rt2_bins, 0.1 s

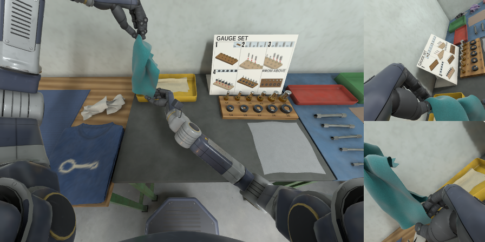R 518 130 182, 38 92 -8, 93 -38 0, 10, tips 15 33 124, 21 59 125, 4 57 125, -13 58 122, -28 59 109. L 568 125 385, 15 -26 -95, -48 83 -30, 0, tips 12 -35 125, 17 -48 125, 5 -49 126, -12 -47 122, -28 -49 110. Base. Head 0 54. Camera 107 1 582, 58 0 -81, 0 -100 0

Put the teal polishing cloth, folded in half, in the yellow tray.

0 128 128 128 128 128 128 253 128 129 128 128 127 128 128 127 128 128 127 128 128 127 128 128 128 128 128 128 128 255 128 128 128 128 128 128 128 128 128 128 128 128 128 128 128 128 128 128 128 128
